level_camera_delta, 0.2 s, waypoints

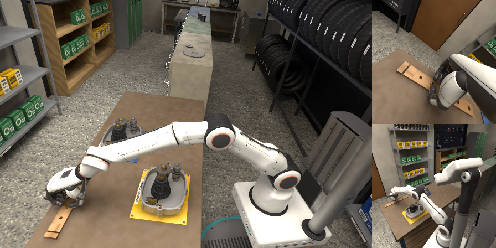R -385 824 562, -4 100 0, -100 -4 7, 7, tips 25 46 154, 25 86 156, 9 62 105, -14 57 94, -30 56 85. Base. Camera 839, 6 57 82, 100 -10 0

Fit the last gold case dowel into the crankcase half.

R500500500500500500493t500505500i500496501m500500500r500500501l500500500
